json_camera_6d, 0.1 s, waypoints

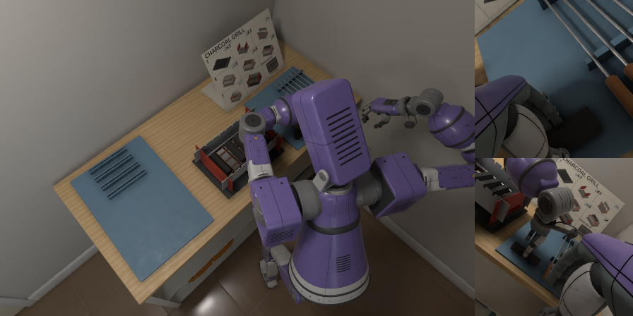R 505 -135 1168, -1 46 89, -75 -59 30, 28, tips 15 25 124, 23 69 125, 6 68 125, -10 40 66. L 300 -133 1409, 29 68 67, 65 37 -66, 27, tips 15 -27 124, 24 -68 125, 6 -68 125, -10 -41 61. Base. Camera 1222, 1 -46 -89
{"right": {"position": [0.505, -0.135, 1.168], "rotation": [-0.658, 0.664, -0.354, -0.753, -0.588, 0.296], "gripper": 0.028, "thumb": [0.015, 0.025, 0.124], "index": [0.023, 0.069, 0.125], "middle": [0.006, 0.068, 0.125], "ring": [-0.010, 0.040, 0.066]}, "left": {"position": [0.300, -0.133, 1.409], "rotation": [0.701, -0.630, 0.335, 0.652, 0.374, -0.660], "gripper": 0.027, "thumb": [0.015, -0.027, 0.124], "index": [0.024, -0.068, 0.125], "middle": [0.006, -0.068, 0.125], "ring": [-0.010, -0.041, 0.061]}, "base": [0.000, 0.000, 0.000]}

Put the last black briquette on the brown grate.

{"right": {"position": [0.504, -0.135, 1.167], "rotation": [-0.654, 0.668, -0.354, -0.756, -0.583, 0.296], "gripper": 0.028, "thumb": [0.015, 0.025, 0.124], "index": [0.023, 0.069, 0.125], "middle": [0.006, 0.068, 0.125], "ring": [-0.010, 0.040, 0.066]}, "left": {"position": [0.300, -0.138, 1.401], "rotation": [0.707, -0.625, 0.332, 0.646, 0.379, -0.662], "gripper": 0.012, "thumb": [0.015, -0.033, 0.123], "index": [0.024, -0.065, 0.125], "middle": [0.006, -0.065, 0.124], "ring": [-0.010, -0.042, 0.058]}, "base": [0.000, 0.000, 0.000]}
